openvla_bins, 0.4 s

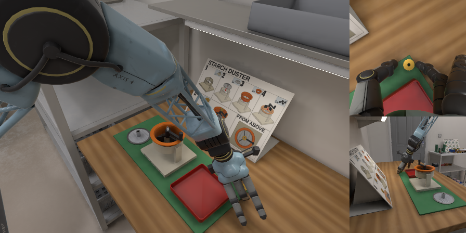R 232 239 761, 47 70 54, 5 59 -81, 45, tips 0 -38 176, 30 120 161, 0 30 178, -30 122 160. Camera 686, 0 -79 -61

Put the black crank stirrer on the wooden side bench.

123 101 111 128 132 131 63 128 129 128 128 128 128 128 125 128 128 128 128
